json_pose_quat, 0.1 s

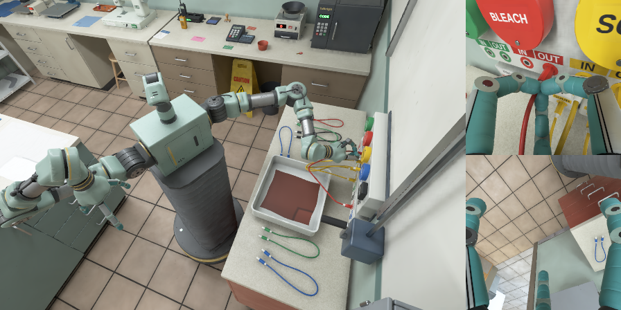R 214 -347 441, 0 0 -100, 57 82 1, 142, tips 0 -82 147, 71 41 147, -71 41 147. L 567 580 214, 49 81 -32, 86 -39 33, 3, tips 0 5 131, 8 -8 132, -9 -8 132. Base. Camera 768 -232 1132, -50 35 -79, 65 76 -8
{"right": {"position": [0.214, -0.347, 0.441], "rotation": [0.001, 0.300, 0.954, 0.003], "gripper": 0.142, "thumb": [0.000, -0.082, 0.147], "index": [0.071, 0.041, 0.147], "middle": [-0.071, 0.041, 0.147]}, "left": {"position": [0.567, 0.580, 0.214], "rotation": [0.193, -0.625, -0.519, -0.550], "gripper": 0.003, "thumb": [0.000, 0.005, 0.131], "index": [0.008, -0.008, 0.132], "middle": [-0.009, -0.008, 0.132]}, "base": [0.000, 0.000, 0.000]}

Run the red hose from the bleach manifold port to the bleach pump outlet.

{"right": {"position": [0.218, -0.345, 0.440], "rotation": [0.001, 0.300, 0.954, 0.002]}, "left": {"position": [0.563, 0.580, 0.213], "rotation": [0.191, -0.623, -0.518, -0.554], "gripper": 0.000, "thumb": [0.000, 0.006, 0.130], "index": [0.002, -0.001, 0.130], "middle": [-0.001, -0.001, 0.129]}}
